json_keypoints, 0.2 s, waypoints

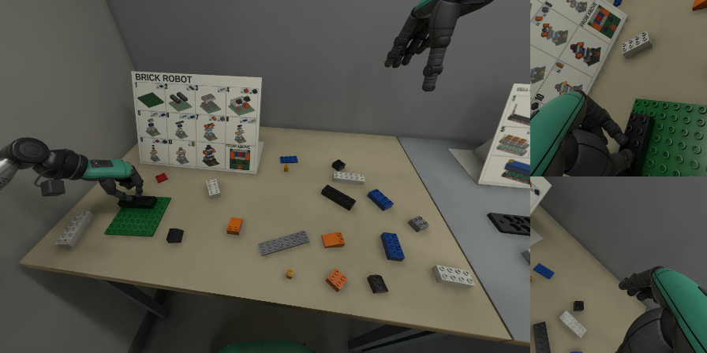R 491 -268 366, 0 0 -100, 100 0 0, 96, tips 15 -12 123, 21 106 124, 4 106 125, -13 107 122, -28 104 102. L 495 349 47, 1 0 -100, -63 77 -1, 0, tips 16 -36 124, 16 -57 125, 7 -44 74, -10 -40 66, -22 -39 60. Base. Head -2 40. Camera 123 -4 482, 71 -3 -71, -4 -100 0
{"right": {"points": [490.8, -268.1, 486.1, 432.7, -267.9, 366.1, 548.7, -267.9, 366.0], "thumb": [15.0, -12.0, 123.1], "index": [21.1, 105.6, 124.2], "middle": [3.9, 106.2, 125.3], "ring": [-12.5, 106.7, 121.6], "little": [-28.2, 104.4, 102.2]}, "left": {"points": [494.3, 349.0, 167.3, 489.0, 356.6, 47.3, 501.7, 341.1, 47.4], "thumb": [15.7, -35.7, 124.1], "index": [16.1, -57.4, 124.8], "middle": [6.6, -44.1, 74.1], "ring": [-10.2, -40.0, 66.4], "little": [-21.5, -39.0, 59.7]}, "base": [0.0, 0.0, 0.000], "head": [-0.037, 0.694]}

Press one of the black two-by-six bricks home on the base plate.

{"right": {"points": [492.9, -267.1, 485.5, 434.7, -267.0, 365.7, 550.7, -267.0, 365.4]}, "left": {"points": [495.1, 349.9, 153.1, 489.0, 357.6, 33.0, 501.7, 342.1, 33.1], "thumb": [15.7, -38.7, 124.1], "index": [16.1, -56.4, 124.8], "ring": [-10.2, -40.0, 65.4], "little": [-21.3, -39.0, 59.5]}}
